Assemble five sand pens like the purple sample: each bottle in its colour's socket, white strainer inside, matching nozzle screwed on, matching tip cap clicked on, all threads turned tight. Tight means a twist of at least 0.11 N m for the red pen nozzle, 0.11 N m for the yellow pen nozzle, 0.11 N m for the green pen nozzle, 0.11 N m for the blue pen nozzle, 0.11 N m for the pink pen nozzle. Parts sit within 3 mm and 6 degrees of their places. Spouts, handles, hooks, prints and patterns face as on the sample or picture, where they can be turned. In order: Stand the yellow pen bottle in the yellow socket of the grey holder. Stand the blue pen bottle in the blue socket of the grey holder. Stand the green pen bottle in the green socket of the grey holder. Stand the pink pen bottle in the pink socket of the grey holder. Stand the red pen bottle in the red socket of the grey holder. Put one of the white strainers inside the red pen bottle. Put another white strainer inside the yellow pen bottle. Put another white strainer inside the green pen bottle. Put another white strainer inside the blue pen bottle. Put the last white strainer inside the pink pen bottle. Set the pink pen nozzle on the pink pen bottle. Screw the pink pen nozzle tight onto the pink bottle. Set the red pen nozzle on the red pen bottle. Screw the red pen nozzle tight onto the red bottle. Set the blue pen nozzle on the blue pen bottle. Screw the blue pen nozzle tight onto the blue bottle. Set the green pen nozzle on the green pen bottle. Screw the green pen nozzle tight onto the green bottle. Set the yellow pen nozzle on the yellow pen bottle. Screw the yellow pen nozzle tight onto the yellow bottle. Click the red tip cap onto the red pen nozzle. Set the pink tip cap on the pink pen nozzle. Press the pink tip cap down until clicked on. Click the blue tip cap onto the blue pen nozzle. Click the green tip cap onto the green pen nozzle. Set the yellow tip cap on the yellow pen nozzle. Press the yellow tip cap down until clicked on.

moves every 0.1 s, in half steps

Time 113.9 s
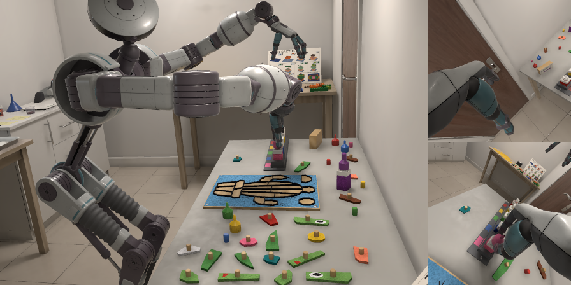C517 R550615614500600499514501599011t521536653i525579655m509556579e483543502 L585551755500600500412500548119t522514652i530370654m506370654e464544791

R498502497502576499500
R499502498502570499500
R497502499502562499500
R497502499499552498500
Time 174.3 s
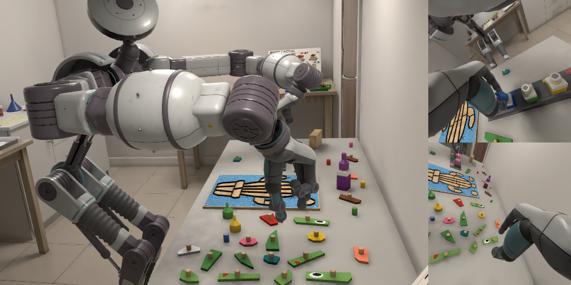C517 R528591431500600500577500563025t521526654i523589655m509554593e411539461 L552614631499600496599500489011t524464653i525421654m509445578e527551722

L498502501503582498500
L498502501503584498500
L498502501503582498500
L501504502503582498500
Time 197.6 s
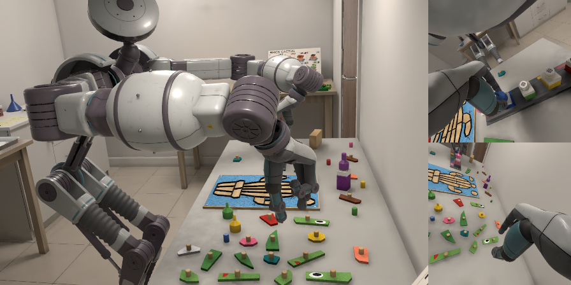C517 R528591431500600500577500563025t521526654i523589655m509554593e411539461 L552616631500600499599500484011t525464653i523420654m509444579e527555719

L501500502500504500500t500501500i500499500
hold
Lt500501500
L500498500i500500499
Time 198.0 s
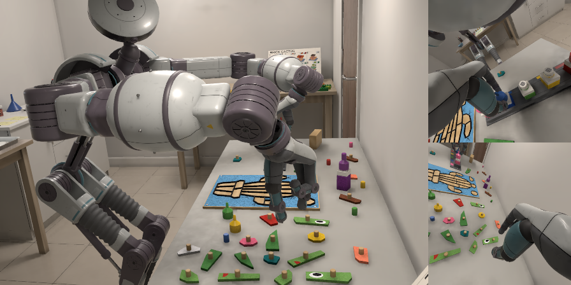C517 R528591431500600500577500563025t521526654i523589655m509554593e411539461 L552616632500600499598500482014t526466653i523418655m509444579e528553719

L500476500500498500500t500502500i500498500e502474499
L498452497500496500500t498507500i499494500m500501503e502460499
L491432482500494500500t497509500i499492500m500501508e501458497
L481434465500492500500t496506500i499495500m500502509e506470482
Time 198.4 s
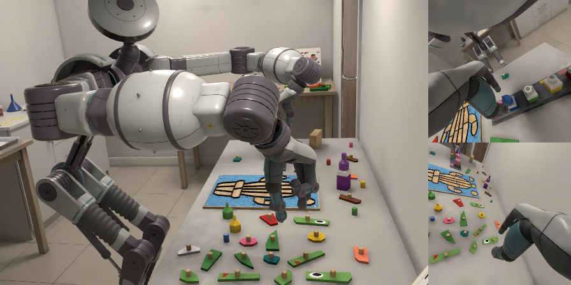C517 R528591431500600500577500563025t521526654i523589655m509554593e411539461 L551606630500600499599500485024t524473653i522411654m509445584e528547719

L468446437500478500500m500501509e508478474
L458466416500460500500t498500500m500500506e508488474
L450484404500442500500m500500503e506502480
L449498402498432501500m500499502e501520494
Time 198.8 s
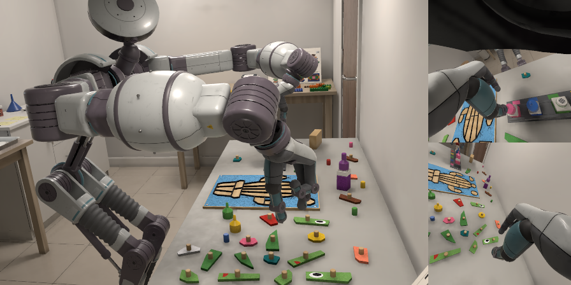C517 R528592431500600500577500563025t521526654i523589655m509554593e411540461 L543600613501600501599499515025t521474653i522410654m509446591e529544714

L450506404498426501500e499520503
L450510404497422499500e499512506
L450512404497422499500m500500501e499502506
L449510402496422500500e499492503
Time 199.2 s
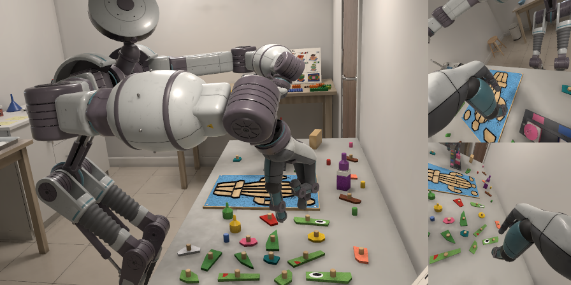C517 R528591431500600500577500563025t521526654i523589655m509554593e411539461 L533601593501600502578498563025t521474653i522410654m509446593e530546714

L449512402496422500500e501482497
L450514404496424500500e502470485
L453512409494428499500e503458475
L457510414494432499500e503440463
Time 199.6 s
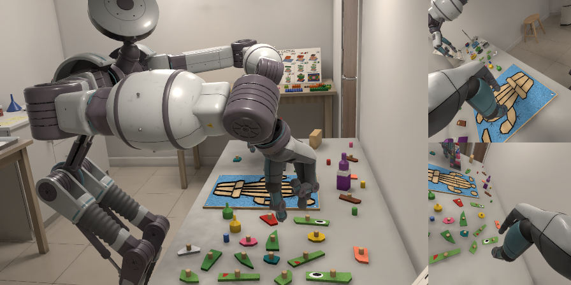C517 R528591431500600500577500563025t521526654i523589655m509554593e411539461 L524604575500600502537498593025t521474653i522410654m509446593e530539709

L459512422496438498500
L464508426496442498500
L462510430497444499500e503458437
L462510430497444499500e509500431
